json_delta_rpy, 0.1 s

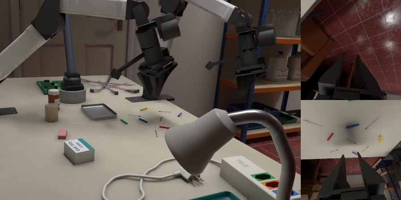R 300 159 93, -3 43 -90, -99 -14 -3, 33. L 368 467 85, 30 9 -95, -69 71 -15, 30. Camera 1100 -347 339, -82 51 -27, 51 86 7

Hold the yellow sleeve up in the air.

{"right": {"position": {"x": -17.1, "y": 8.8, "z": -3.0}, "rotation": {"roll": -1.4, "pitch": -0.9, "yaw": 3.6}}, "left": {"rotation": {"roll": 0.1, "pitch": 0.0, "yaw": -0.2}}}
